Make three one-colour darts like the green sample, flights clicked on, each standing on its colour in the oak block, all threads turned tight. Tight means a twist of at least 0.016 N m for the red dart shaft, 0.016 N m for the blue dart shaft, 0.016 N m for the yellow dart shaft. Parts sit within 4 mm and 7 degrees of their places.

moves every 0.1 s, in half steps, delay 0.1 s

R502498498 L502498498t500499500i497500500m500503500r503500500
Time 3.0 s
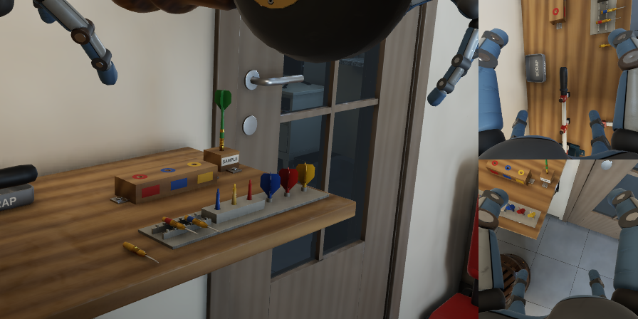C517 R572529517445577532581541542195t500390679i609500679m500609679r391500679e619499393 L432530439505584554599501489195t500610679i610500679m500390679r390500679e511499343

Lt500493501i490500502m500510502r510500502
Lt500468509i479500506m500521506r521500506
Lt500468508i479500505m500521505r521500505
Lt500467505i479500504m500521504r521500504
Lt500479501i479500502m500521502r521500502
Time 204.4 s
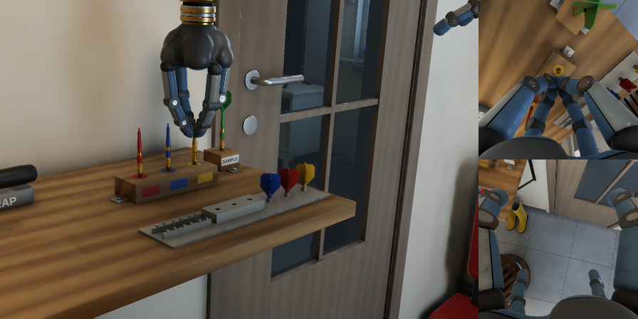C517 R609529533449577538585541533195t500390679i609500679m500609679r391500679e643499404 L481566521499600500587500550000t500509679i510499679m499490680r490500679e505476421

L500506496500600498500
L500506496500600500500
L500506496500602500500
L500506496500602498500
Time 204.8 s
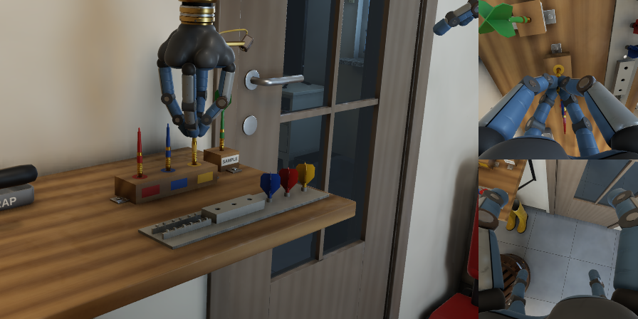C517 R609529533449577538585541533195t500390679i609500679m500609679r391500679e643500404 L480566521499600500597501477000t500509679i510499679m499490680r490500679e502475420

L500506494498600498500e478484508
L502506494498600500500
L500506496500600500500
L500506496500600500500
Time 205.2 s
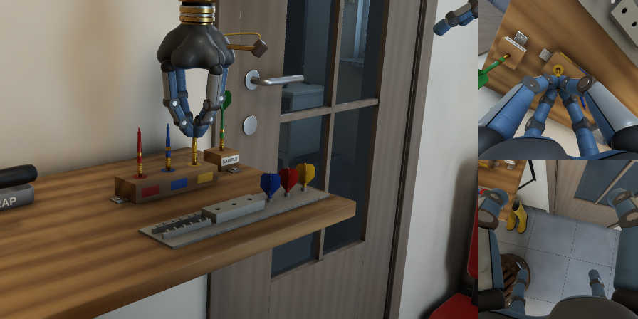C517 R609529533449577538585541533195t500390679i609500679m500609679r391500679e643500404 L480566521500600500554500416000t500509679i510499679m499490680r490500679e498474419

L500506494500600500500
L502506494500600500500i470502479m503531478
L500506496498600500500e478480510
L500506496498602500500
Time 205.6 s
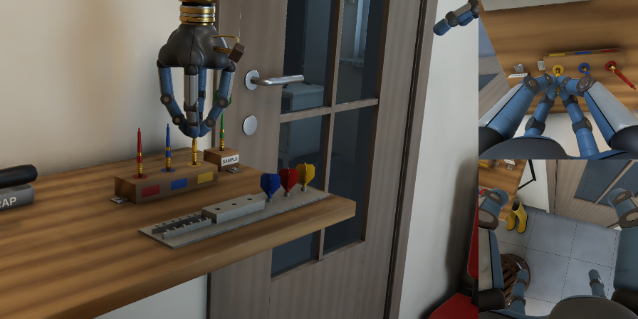C517 R609529533449577538585541533195t500390679i609500679m500609679r391500679e643500404 L480566521500600501482501402000t500509679i510499679m499490680r490500679e494473419

L498506496498600500500
L502506496500600498500
L500506496500600498500
L500506494500600500500
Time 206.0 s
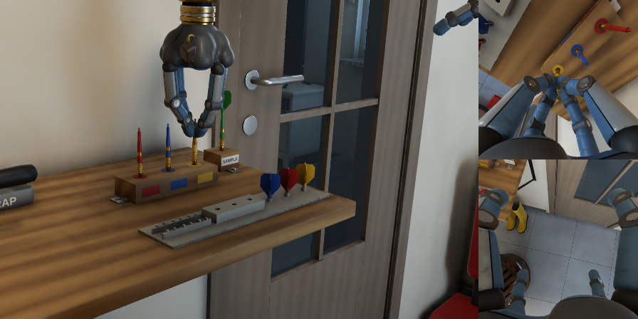C517 R609529533449577538585541533195t500390679i609500679m500609679r391500679e643500404 L481566521500600500419500441000t500509679i510499679m499490680r490500679e490470420

L500506494500600500500i470503479m504531477
L500506496500602500500e484480510
L500508496500602500500
L500512496500602500500
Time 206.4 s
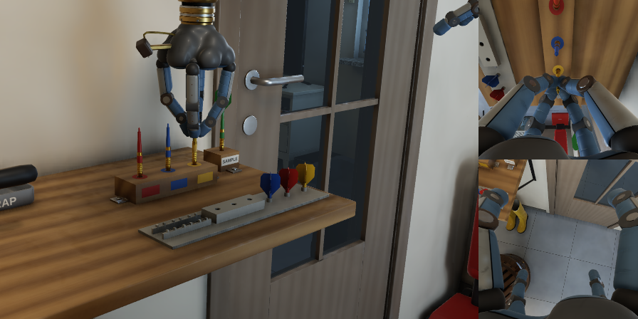C517 R609529533449577538585541533195t500390679i609500679m500609679r391500679e643499404 L480566521500600500401500512000t500509679i510500679m500490679r490500679e486467420

L500514496500602500500
L502514494500600500500
L502514494500570500500t500478486i470500479m500531478
L500514494500530500500
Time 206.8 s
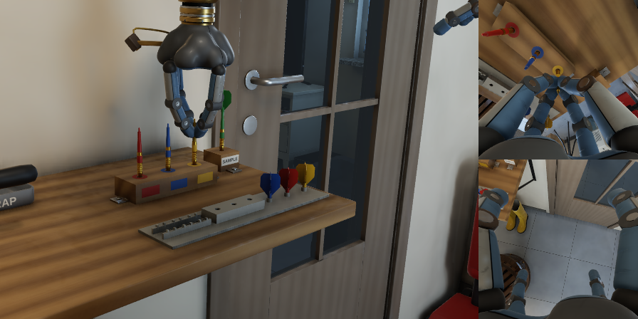C517 R609529533449577538585541533195t500390679i609500679m500609679r391500679e643499404 L480566521500600500437500578000t500509679i510500679m500490679r490501679e483464421

hold
hold
L502506494t500481488i473501481m501528481r526499482
L502500494t500491495i487501493m501513493r512500493
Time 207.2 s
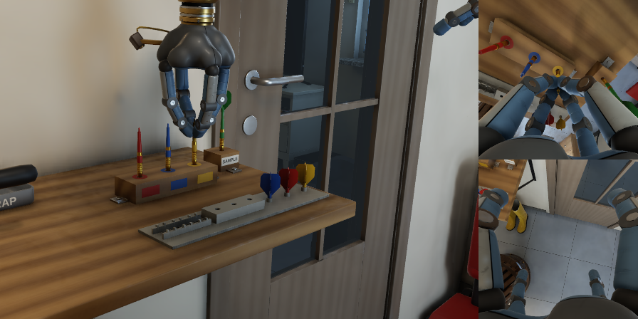C517 R609529533449577538585541533195t500390679i609500679m500609679r391500679e643499404 L480566521499600500447499585000t500509679i509499679m499490679r490501679e483464421

L502498494t500501500i500499500m499500500r499500500
Li501500500m500499500
Lt500501499i501500499m500499499r499500499
Lt500502499i502500499m500498499r499500499
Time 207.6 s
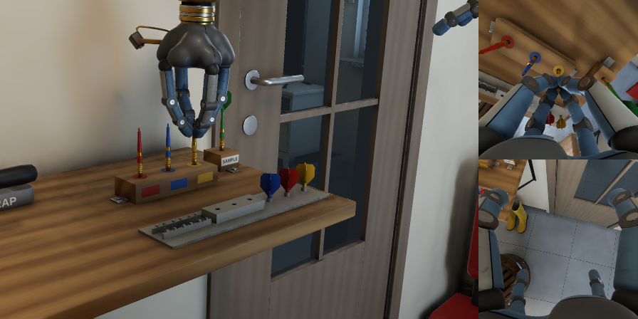C517 R609529533449577538585540533195t500390679i609500679m500609679r391500679e643499404 L480566520500600500447500585004t500511680i511499680m498488680r488501679e482464420

L502498498t500503499i503500499m500497499r497500499
Lt500510500i510501500m501490500r490500500
Li509501500m501492500r491499500
Lt500505500i506501500r495499500
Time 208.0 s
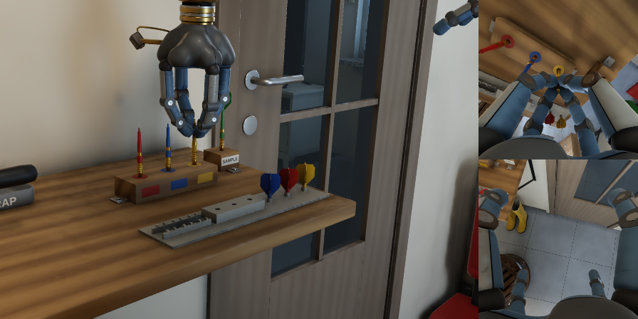C517 R609529533449577538585540533195t500390679i609500679m500609679r391500679e643499404 L480566520500600500447500585016t500518679i517499678m499483679r482501678e482464420

Lm501498500r499500501
Lt500502500i503500501m501498500r498500501
Lt500502500i502500500
Li502500500
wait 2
